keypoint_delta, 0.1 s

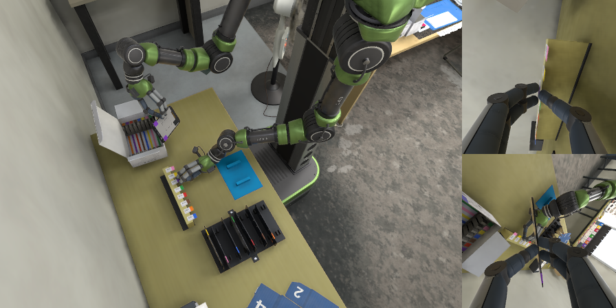R -253 917 635, 56 68 -47, 78 -62 3, 0, tips 0 -8 144, 12 5 146, -12 6 146. L -193 1098 455, -81 2 -59, 2 100 1, 0, tips 0 7 145, 12 -8 146, -12 -7 147. Base. Camera 1963, 0 89 46, 100 0 0

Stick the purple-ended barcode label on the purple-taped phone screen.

R506511467500500500500500500t500517491i500485492m500483491 L510485505501507500501491500t500507500i500494500m500494499 B500500500
